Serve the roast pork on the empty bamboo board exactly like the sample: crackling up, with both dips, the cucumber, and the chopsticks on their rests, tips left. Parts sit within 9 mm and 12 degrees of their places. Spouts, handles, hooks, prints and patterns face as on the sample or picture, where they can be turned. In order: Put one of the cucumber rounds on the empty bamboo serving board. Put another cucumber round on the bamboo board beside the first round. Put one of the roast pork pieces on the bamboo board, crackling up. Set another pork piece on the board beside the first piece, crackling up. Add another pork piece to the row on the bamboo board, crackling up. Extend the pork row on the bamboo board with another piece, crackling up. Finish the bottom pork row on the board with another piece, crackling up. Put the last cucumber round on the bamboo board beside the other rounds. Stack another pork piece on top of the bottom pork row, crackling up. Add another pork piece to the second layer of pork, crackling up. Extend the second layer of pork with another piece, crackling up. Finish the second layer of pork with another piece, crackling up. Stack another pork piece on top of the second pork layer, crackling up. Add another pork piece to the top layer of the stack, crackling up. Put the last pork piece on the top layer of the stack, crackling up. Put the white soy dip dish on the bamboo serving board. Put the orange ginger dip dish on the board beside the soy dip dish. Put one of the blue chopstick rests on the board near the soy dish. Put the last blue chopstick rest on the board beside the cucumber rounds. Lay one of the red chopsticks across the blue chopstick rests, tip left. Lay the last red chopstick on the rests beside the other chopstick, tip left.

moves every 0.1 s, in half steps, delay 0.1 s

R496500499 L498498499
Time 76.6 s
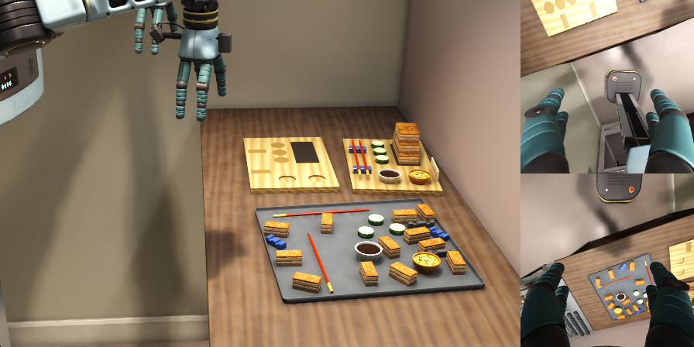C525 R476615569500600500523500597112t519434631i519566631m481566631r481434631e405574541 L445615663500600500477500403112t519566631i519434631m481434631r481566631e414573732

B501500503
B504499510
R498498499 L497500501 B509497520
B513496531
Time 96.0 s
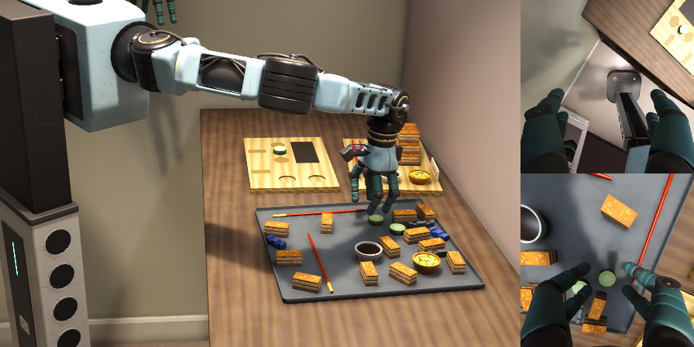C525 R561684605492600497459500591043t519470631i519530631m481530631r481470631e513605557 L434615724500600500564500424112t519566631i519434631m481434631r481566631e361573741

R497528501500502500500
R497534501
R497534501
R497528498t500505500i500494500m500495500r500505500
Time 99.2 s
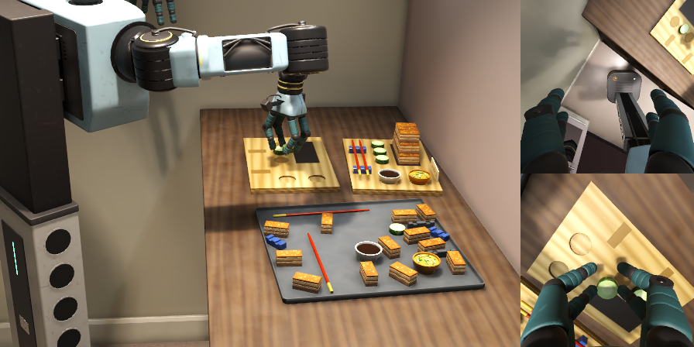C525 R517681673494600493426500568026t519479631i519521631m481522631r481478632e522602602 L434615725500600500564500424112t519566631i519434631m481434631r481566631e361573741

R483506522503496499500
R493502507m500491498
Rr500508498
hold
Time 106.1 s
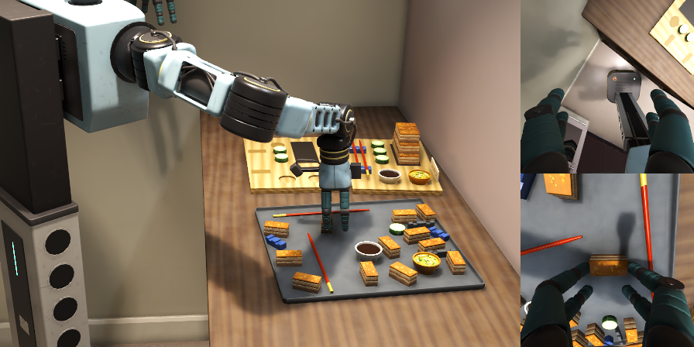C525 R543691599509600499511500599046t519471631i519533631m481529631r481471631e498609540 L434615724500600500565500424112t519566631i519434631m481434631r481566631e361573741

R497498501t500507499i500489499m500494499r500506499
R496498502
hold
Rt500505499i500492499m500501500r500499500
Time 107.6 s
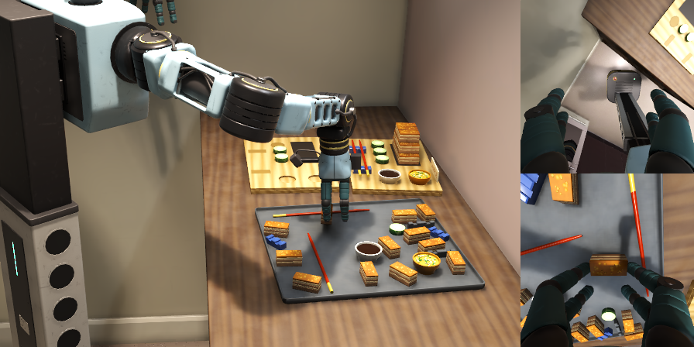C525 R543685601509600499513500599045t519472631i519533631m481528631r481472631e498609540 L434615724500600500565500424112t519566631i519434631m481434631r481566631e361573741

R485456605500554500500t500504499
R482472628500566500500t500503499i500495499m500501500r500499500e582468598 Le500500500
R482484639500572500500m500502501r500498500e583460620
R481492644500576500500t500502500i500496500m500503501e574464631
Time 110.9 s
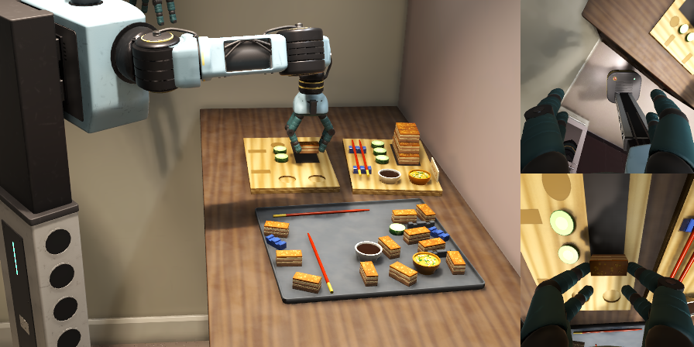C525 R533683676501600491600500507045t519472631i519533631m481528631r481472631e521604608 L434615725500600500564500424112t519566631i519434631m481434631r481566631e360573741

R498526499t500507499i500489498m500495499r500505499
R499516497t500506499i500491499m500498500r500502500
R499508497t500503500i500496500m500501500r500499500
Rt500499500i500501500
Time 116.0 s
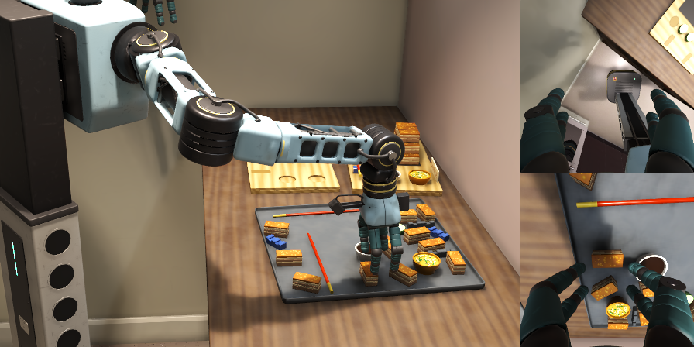C525 R558684552508600502489499599056t519464631i519536631m481536631r481464631e481615530 L434615724500600500564500424112t519566631i519434631m481434631r481566631e361573741

hold
hold
R499508502
R500518500498498499500
R500528500
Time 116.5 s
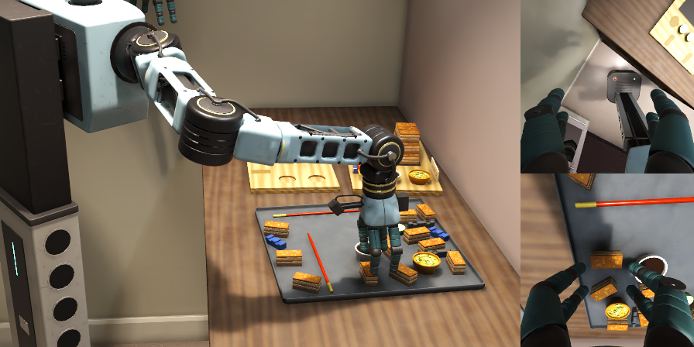C525 R558685552508600501489500599056t519464631i519536631m481536631r481464631e481614530 L434615724500600500564500424112t519566631i519434631m481434631r481566631e361573741

R500528500t500505500i500495500m500495500r500505500
R500522500
R497514501t500505500i500495500m500495500r500505500
R497506501t500505500i500495500m500495500r500505500
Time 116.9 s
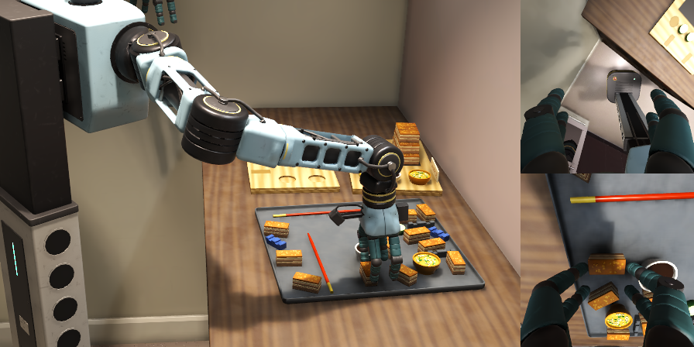C525 R559690552509600501488500599049t519468631i519533631m481532631r481467631e483614531 L434615724500600500564500424112t519566631i519434631m481434631r481566631e361573741

Rt500503499i500495499m500496499
Rt500506498i500491498m500491498r500508498
Rt500505499i500491498
Rt500507499i500490498m500493499r500507499
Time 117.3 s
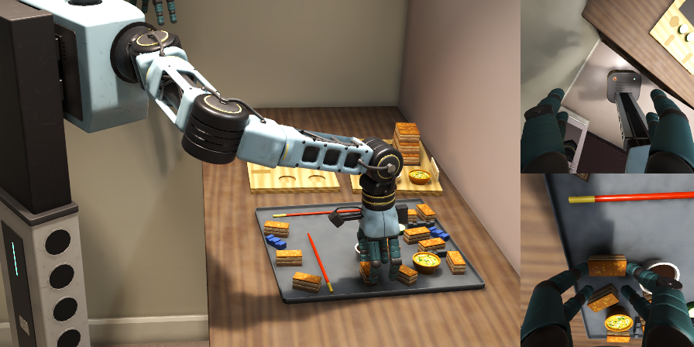C525 R559691552509600501489500599045t519470631i519531631m481526630r481473630e483614531 L434615724500600500565500424112t519566631i519434631m481434631r481566631e361573741

hold
R497494501
R497488501t500505499
R498474503i500493499m500502500r500499500
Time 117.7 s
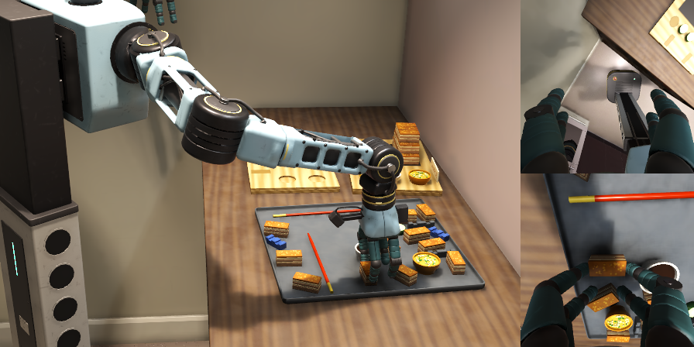C525 R559690552509600501488500599043t519471631i519530631m481521630r481478630e483614531 L434615724500600500565500424112t519566631i519434631m481434631r481566631e361573741

R496460509500498500500t500503500i500494500m500503501r500497501
R491446528500492500500t500502500i500496500m500505501r500496501
R486438553500484500500r500496501e500502500
R480442588500472500500i500495499e511500505
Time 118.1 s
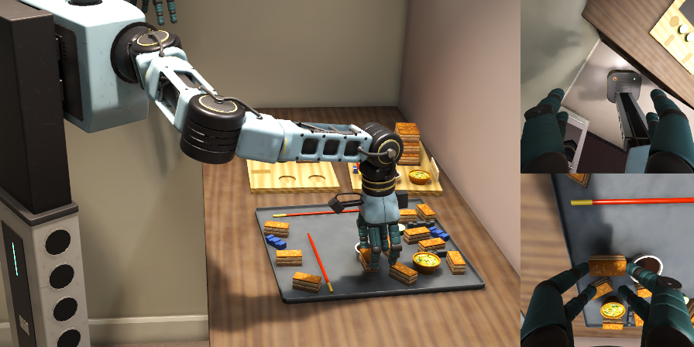C525 R558683555509600501486500599045t519470631i519531631m481524630r481476630e482614530 L434615724500600500564500424112t519566631i519434631m481434631r481566631e361573741

R477454617500462500500t500504500i500493499m500499500r500501500e524496511
R472472640500456500500t500506499i500491498m500496499r500503499e540492519
R470486650500452500500i500490498r500504499
R467494654502452501500t500507499m500496499r500504499
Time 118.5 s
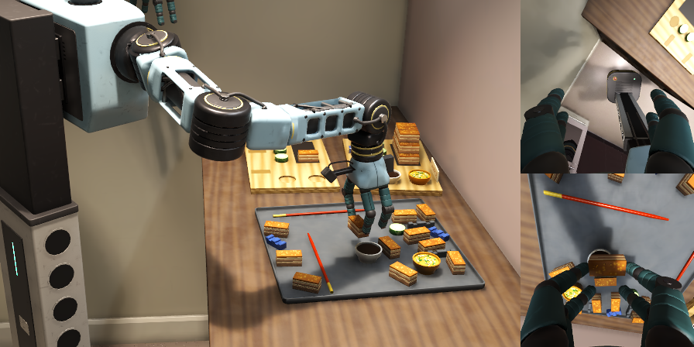C525 R554676576509600502464501593044t519470631i519530631m481524630r481476630e485613532 L434615724500600500564500424112t519566631i519434631m481434631r481566631e361573741

R466498655502450501500t500506499i500491499m500499500r500501500
R466500655502450501500t500505500i500493499m500501501r500499501
R468500656502450501500t500503500i500494499m500503501r500497501
R467500658502450501500i500495499m500503501r500497501
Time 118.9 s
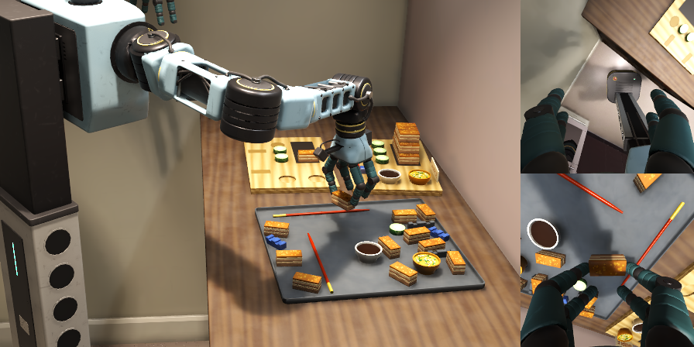C525 R549676604507600504437501578044t519471631i519530631m481522630r481477630e497609539 L434615724500600500564500424112t519566631i519434631m481434631r481566631e361573741

R467500658502452501500m500503500r500497500
R468500656502452501500t500502499i500496499m500503500r500497500e575468610
R468500656502450501500
R468498656502450501500
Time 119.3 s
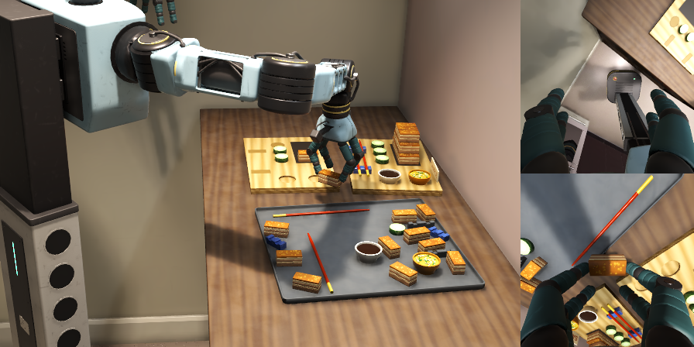C525 R544676632505600506417501556045t519470631i519531631m481526630r481474631e512604556 L434615724500600500564500424112t519566631i519434631m481434631r481566631e361573741

R468498656502450501500t500505500i500492499m500497500r500503500
R468500656503450499500t500507499i500489498m500494499r500506499
R468500656503450499500m500494499e521494646
R468502656503452499500e507500644
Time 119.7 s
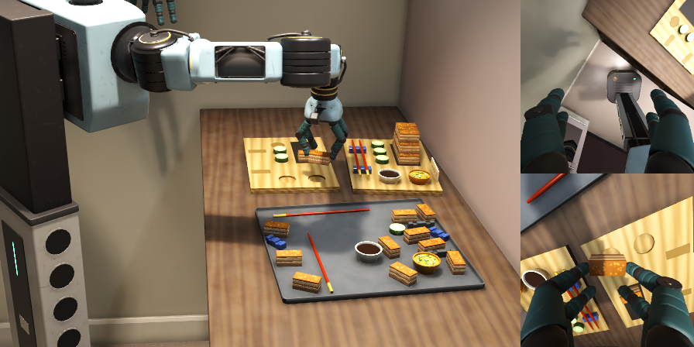C525 R539676659502600507404500528044t519470631i519530631m481523630r481477630e521601580 L434615725500600500564500424112t519566631i519434631m481434631r481566631e361573741

R470504650503454499500t500505499i500492499m500501500r500499500e495508648
R472510633503460499500t500504499i500493499m500503500r500497500
R477512607503466499500t500503500i500495500m500504501r500496501
R484510571503478499500t500502500m500504501r500496501
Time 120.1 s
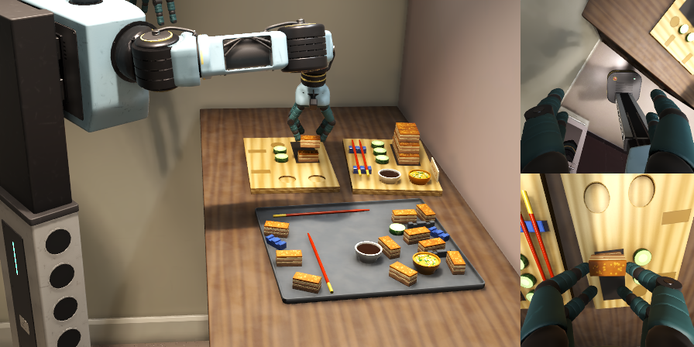C525 R534677685500600507400500501044t519471631i519531631m481522630r481477630e521602605 L434615725500600500564500424112t519566631i519434631m481434631r481566631e360573741

R492506538503488499500
R497504515503494499500i500495499
hold
hold
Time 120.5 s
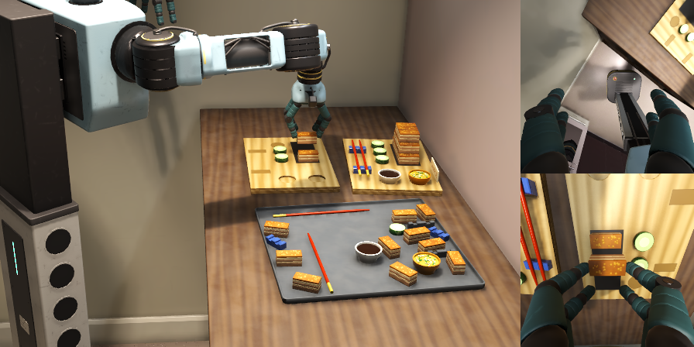C525 R532678692499600508400500493045t519470631i519531632m481525631r481474631e519604615 L434615725500600500564500424112t519566631i519434631m481434631r481566631e360573741

Rt500504500i500494499
Rm500499500r500501500
Rt500504499i500493499
Ri500494499
R501498496t500503499i500495499m500501500r500499500
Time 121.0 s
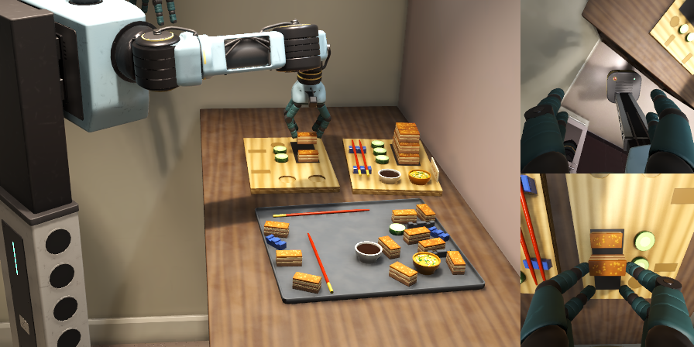C525 R532679692499600508400500493044t519470631i519531631m481525631r481475631e519604615 L434615725500600500565500424112t519566631i519434631m481434631r481566631e360573741

hold
hold
Rt500504500i500494499m500499500r500501500
Rt500505499i500492498m500497499r500503499
Ri500491498
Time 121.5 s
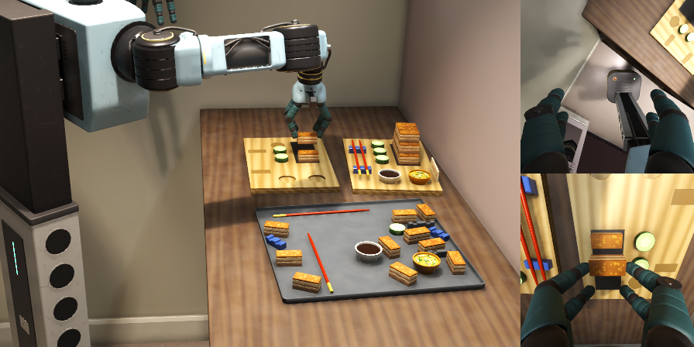C525 R532679692499600508400500493045t519470631i519531631m481526631r481474631e519604614 L434615725500600500565500424112t519566631i519434631m481434631r481566631e360573741

Ri500492498
R499504497t500504499i500494499m500501500r500499500
R498512496r500499500
R498524496500498500500
R497534498500496500500i500492499m500499500r500501500
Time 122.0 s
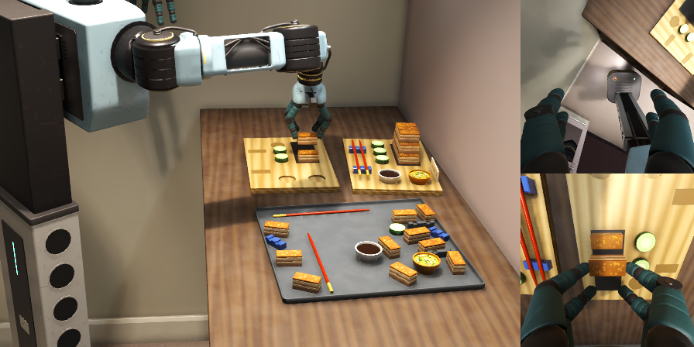C525 R532679692499600508400500493044t519470631i519531631m481524630r481476630e519605614 L434615725500600500564500424112t519566631i519434631m481434631r481566631e360573741

R498536499t500505500i500491499m500498500r500502500
R498532499m500497500
R498524499t500506499m500498500
R498516496t500505499i500493499m500501500
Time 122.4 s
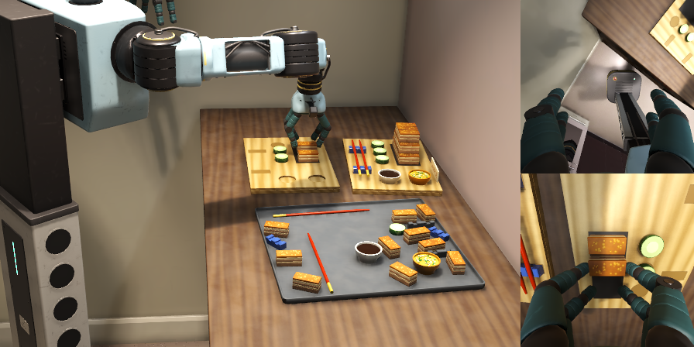C525 R532686692499600508400500491044t519470631i519530631m481523630r481477630e519608616 L434615725500600500565500424112t519566631i519434631m481434631r481566631e360573741

Rt500502499i500496499m500501500
R499502497t500499500i500499500
Rt500497500i500502500m500502500r500497500
Rt500496500i500504500m500504500r500495500
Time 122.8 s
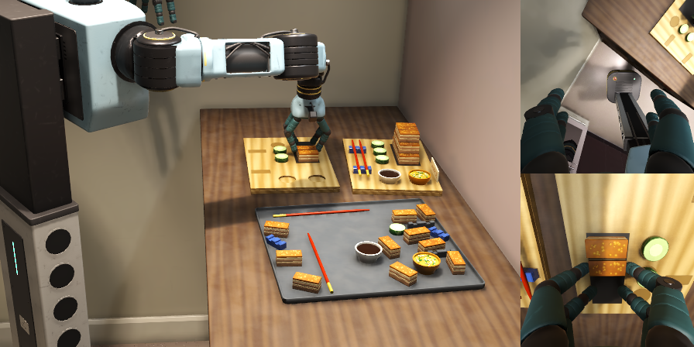C525 R532688692499600508400500491045t519470631i519531631m481523630r481478630e519609616 L434615725500600500564500424112t519566631i519434631m481434631r481566631e360573741

Rt500491500i500509500m500513501r500487501
Rt500493500r500488501
Rt500497500i500504500m500510501r500490501
Rm500506500
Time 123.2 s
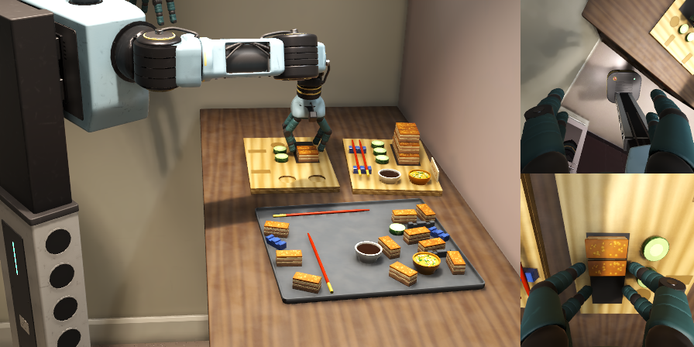C525 R532688692499600508400500491059t519462631i519537631m481532631r481468631e519609616 L434615725500600500565500424112t519566631i519434631m481434631r481566631e360573741

Ri500499500r500497500
hold
Rm500501500
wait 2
R499496497
R499490497
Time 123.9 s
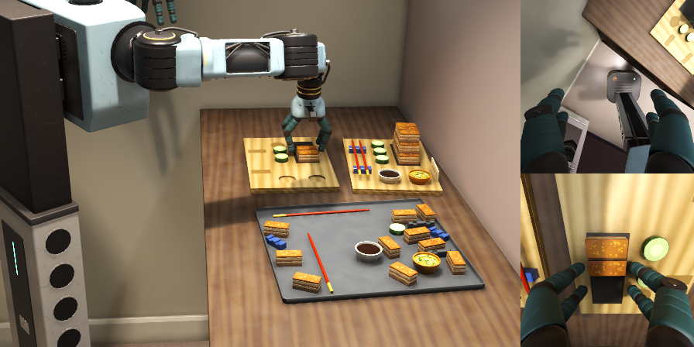C525 R532688692499600508400500491060t519462631i519538631m481537631r481463631e519609616 L434615725500600500564500424112t519566631i519434631m481434631r481566631e360573741

R501474496e501482498
R501458491
R503440473500504500500
R509428451500510500500
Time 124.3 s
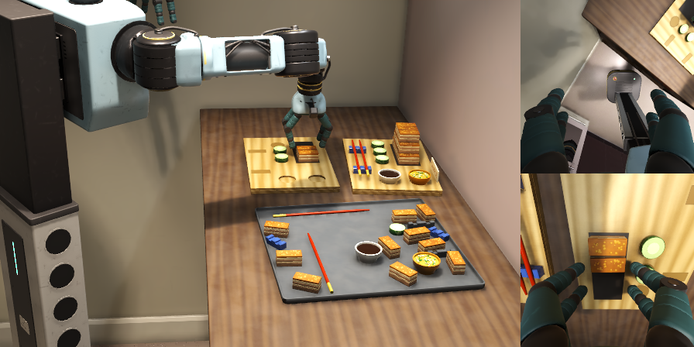C525 R532684692499600508400500491060t519462631i519538631m481537631r481463631e519606615 L434615725500600500564500424112t519566631i519434631m481434631r481566631e360573741

R518424418497516501500
R525428390496520499500e513458401
R530446369494524501500
R533464356494526501500
